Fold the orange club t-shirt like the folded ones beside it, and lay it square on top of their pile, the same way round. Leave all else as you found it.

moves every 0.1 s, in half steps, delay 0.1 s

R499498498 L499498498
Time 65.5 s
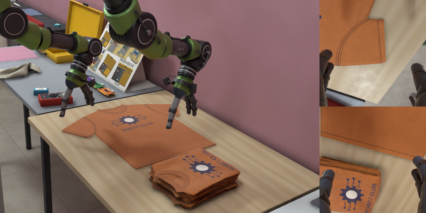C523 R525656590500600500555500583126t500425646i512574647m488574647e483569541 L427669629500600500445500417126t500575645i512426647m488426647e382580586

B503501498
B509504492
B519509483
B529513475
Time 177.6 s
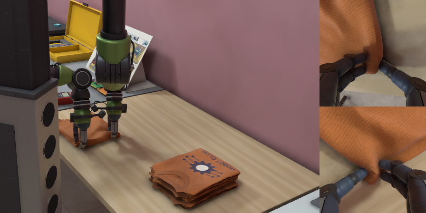C523 R463689621496597524484476596020t500482644i512518646m488520646e470598545 L437689598491597522537524410018t500517644i512482646m488483646e363598568

R498506505509500501500t500515494i500488496m500486495 L496506506508502503500t500489496i500508497m500508497
R498506507509500501500t500523489i500482493m500480492 L496506506509502505500t500482492i500514495m500514495
R500502504510500503500t500525487i500479491m500479491 L495504504509500505500t500477488i500519492m500519492
R499502503511500502500t500520489 L495504504510500505500t500482490
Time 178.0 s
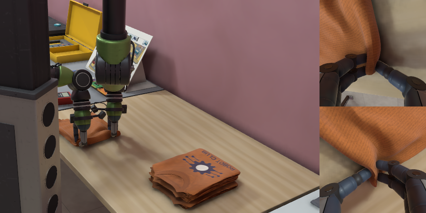C523 R463690622495596528484472595005t500491641i512512644m488512644e470598544 L436690599489596527536529411005t500509641i512486644m488488644e363598568

R499502503511500502500t500521489i500481492m500481492 L494504502510500505500t500479488i500520492m500518492
R499502503513500501500t500521488m500481492 L496504501513500506500m500518492
R500502504516500502500 L494504502513500506500t500478487i500520491
R500504504518500502500t500522488i500480491m500480491 L495504504516500507500m500518492
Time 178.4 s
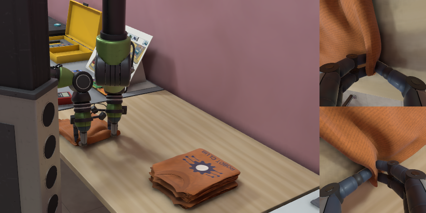C523 R463690622494594534484465593003t500491641i512512644m488511644e471598541 L436690600486594533536535414003t500509641i512488644m488490643e363598568

R500504504516500502500 L495504504516500507500i500521491
R500502506513500501500 L495502504
R498500507 L495502504508500503500
R500500506 L495502504
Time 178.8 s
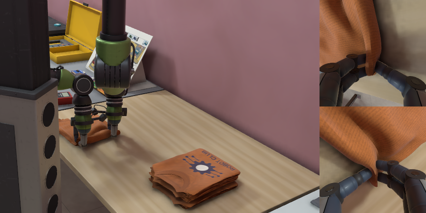C523 R463690623493591542485458589003t500491641i512512644m488511644e471598537 L436690601484590539535543416002t500509641i512488644m488491644e363598569

R500500506 L495502504m500518491
Rt500522487
hold
hold
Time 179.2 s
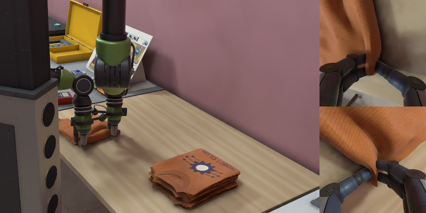C523 R463690624492590543485457589003t500491641i512512644m488511645e471598537 L436690601483590541535544417002t500509641i512488645m488491644e363598569

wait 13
R500498500 L496498500
R500488500e501486502 L496488500e500486500
R500472500e501470502 L496472500e500470500
R500456500e499454503 L497456499e500454500
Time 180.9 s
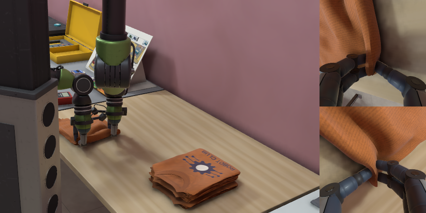C523 R463689624493590543485457589003t500491641i512512644m488511644e471598537 L435689601483590541534544417002t500509641i512488645m488491644e363598569

R500450500e499450503 L499452498e502450499
R500458500e501458502 L499460498e502458499
L499476498
hold
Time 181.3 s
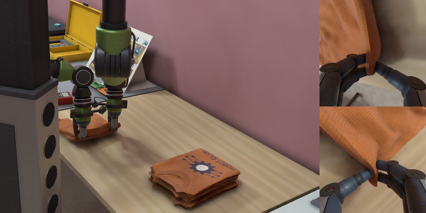C523 R463682624493590543485457589003t500491641i512512644m488511644e471591537 L435682602483590540534544417002t500509641i512488645m488491644e363591569

hold
hold
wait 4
R499498498 L499496498500502500500
R497494499 L497494499
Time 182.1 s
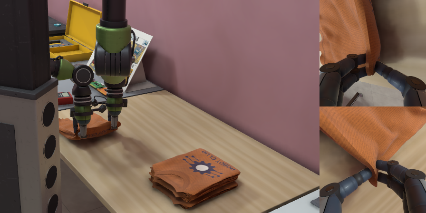C523 R463681624493590543485457589003t500491641i512512644m488511644e471589537 L435681602483590540534544417002t500509641i512488645m488491644e363590569

R498488501503498501500 L496488500500504500500
R497482503503496501500 L496484500502506499500
R497476503 L494476502503510501500
R496470506503494501500 L494470502503512501500
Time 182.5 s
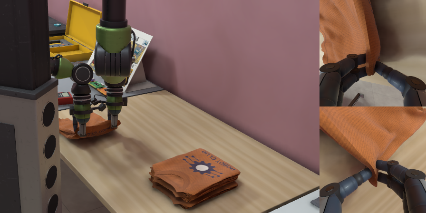C523 R463680624492590543484456588003t500491641i512512644m488511644e471589536 L435680602484590541533544416002t500509641i512488645m488491644e362590568

R496464506503494501500 L493464503503516501500
R494460507504492500500 L491460504503516501500
R494456507504492500500 L491456506504518500500
R494452507504490500500 L491452506504518500500t500478487
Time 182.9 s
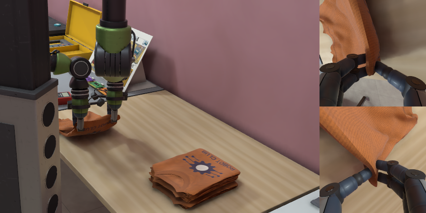C523 R462674626490589544481455587003t500491641i512512645m488511644e471589535 L434674603487589543525545414002t500508641i512488645m488491644e359590567

R494448507504490500500 L491450504504520500500i500521490
R494448507504490500500 L491448504504520500500
R494446507505492502500 L491446504505516502500
R494446507507496502500 L491446504507510502500t500478487
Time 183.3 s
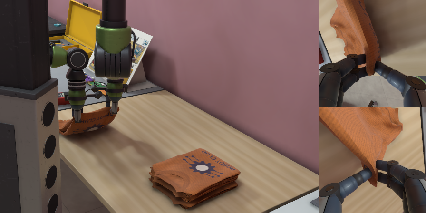C523 R461666627487588546477452585003t500491641i512512645m488511644e471589533 L433666604492588547516547413002t500508641i512488645m488491644e355589566

R494444507510498503500 L493444505508506503500
R493442505510500503500 L493442503510502503500
R493440505510500503500 L493442503510500503500
R493440505510500503500 L493440503510500503500
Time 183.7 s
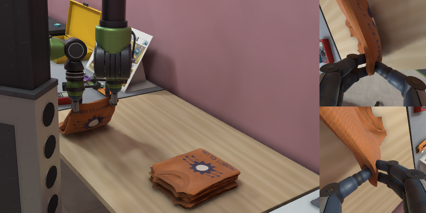C523 R460657628485586549476448582003t500491641i512512645m488511645e472589530 L432657605493586551512551415001t500508641i512488645m488491644e353589565

R495440504510500503500 L494442502510500503500
R494442502510500503500m500480490 L494442502511500502500
R496444500510500503500 L496444500511502500500
R497446497510502503500 L493444498511502500500
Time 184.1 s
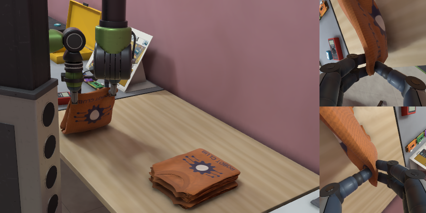C523 R459648629484583554477444580003t500492641i512512645m488511645e472588527 L431648606492583555512556418001t500508641i512488645m488491644e351589565

R496446495510504503500 L492446497511504500500
R497448493511506502500 L492448497511504502500
R496448491511506502500i500479490 L491448495511506502500
R496450489511506502500 L491448495511508502500
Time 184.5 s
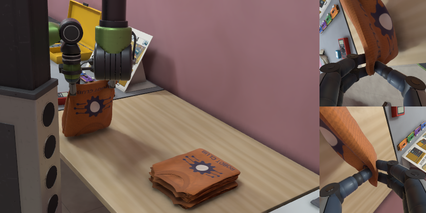C523 R459639628484580558479439577003t500492641i512512645m488511645e472588524 L430639606493580560510560421001t500508641i512488645m488491644e349588565

R495450487511506502500 L489450494511508502500
R496454484510508503500 L488454492511508502500
R496458484510508503500 L486458491511506502500
R495462483510508503500 L486462491509508501500
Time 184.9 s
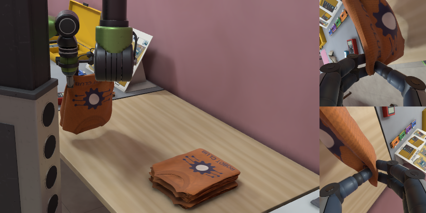C523 R458631626486576564483435574003t500492641i512512645m488511645e473587519 L429631605495576565506565424001t500508641i512488645m488491644e347588565

R492466480510514503500 L484466491509514501500
R492468475507520502500 L482468492506520500500
R492472469507524502500 L479472491506524500500
R491474465504526500500 L476474492504526500500
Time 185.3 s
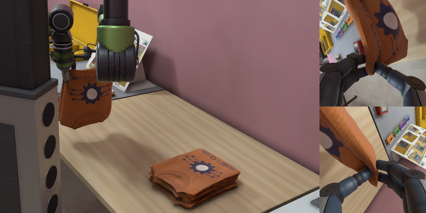C523 R457626623490573568490431572003t500492641i512512645m488511645e475585515 L426626604500573568501568427001t500508641i512488645m488491644e343587565

R491476461504528500500 L473476491504528500500
R490478459504528500500 L473476491504528500500
R490480457504528500500 L473480491504528500500
R490482457504526500500 L474482493504528500500
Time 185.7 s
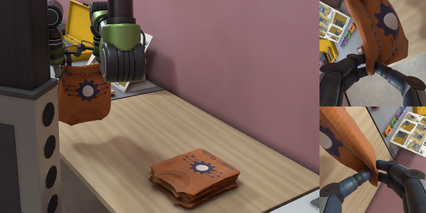C523 R456622617501571571501429571002t500492641i512512645m488511645e480583510 L422622603510571569490570429001t500508641i512488645m488491644e336585565

R488486458503528501500 L474486493504528499500
R487488460503528501500 L474486495504528499500
R485490463500528500500 L477488496502528499500
R485490463500528500500 L478490498500528500500
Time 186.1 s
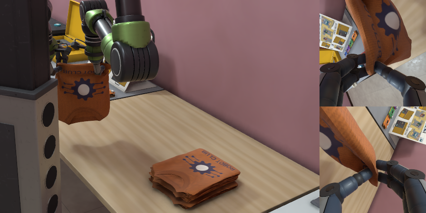C523 R454620611511570571512428569002t500492641i512512645m488511645e487581507 L419620602521570568480572433001t500508641i512488645m488491644e327582563

R485490463500530500500 L478490498500530500500
R485492463500530500500 L478492498500528500500
R484494463500528500500 L480492497500528500500
R484494465500526500500 L480494499500526500500
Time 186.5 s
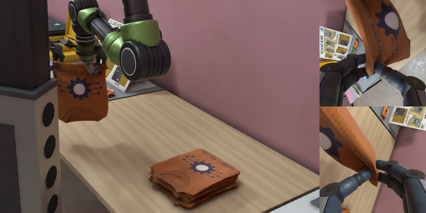C523 R452618605523569568522428566002t500492641i512511645m488511645e494581510 L416618602532570564469571437001t500508641i512488645m488491644e321579560

R483496468500524500500 L482496498500524500500
R485496472500522500500 L485496500502522499500
R488498475500520500500 L487496499502520499500
R490498480500516500500 L489498500500516500500
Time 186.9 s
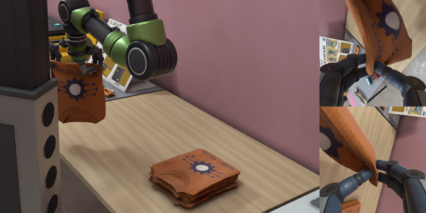C523 R449617600531569565530428562002t500492641i512511645m488511645e498581515 L413618602540570559461572442001t500508641i512488645m488491644e316576555

R492500486500512500500 L492498501500512500500
R496500491
R498500494498504501500
L497500499501502502500
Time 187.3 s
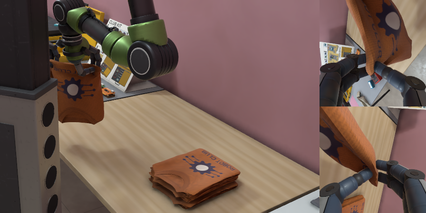C523 R448617597536569563534428560002t500492641i512511645m488511645e499582518 L412617602544570556458572445001t500508641i512488645m488491644e314574551

hold
hold
hold
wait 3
B499498495
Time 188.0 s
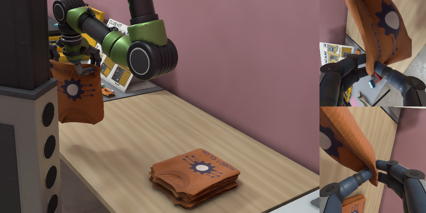C523 R448617597536570562535428561002t500492641i512511645m488511645e498582518 L412617602544570556457572445001t500508641i512488645m488491644e314574551

B498493486
B495486474
B493480462
B490474451
